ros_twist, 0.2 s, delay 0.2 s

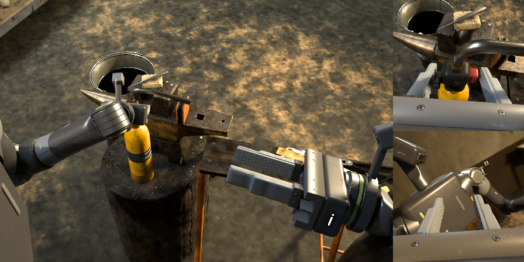R 444 -69 724, -78 62 7, 54 73 -42, 44. L 407 459 325, 36 70 -62, 89 -46 0, 62. Camera 285 -322 1127, 24 61 -76, 94 -35 1

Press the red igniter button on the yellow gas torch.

right_twist: {linear: {x: 0.000, y: 0.000, z: 0.000}, angular: {x: 0.00, y: 0.00, z: 0.00}}
right_gripper: {position: 0.044}
left_twist: {linear: {x: -0.003, y: 0.001, z: 0.003}, angular: {x: -0.02, y: 0.01, z: 0.00}}
left_gripper: {position: 0.033}
